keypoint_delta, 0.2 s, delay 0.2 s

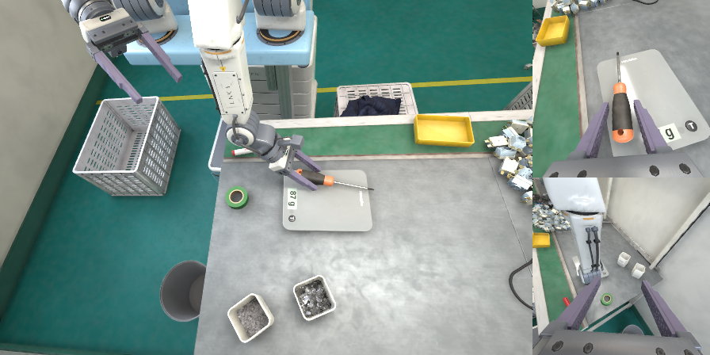R -242 321 362, 58 51 -64, -63 -22 -75, 75. L 46 632 310, 64 75 -17, -25 0 -97, 45. Camera 669, -11 89 45, 99 13 0

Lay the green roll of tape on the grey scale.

R517571462503513531507525513 L505412499503501503499501504
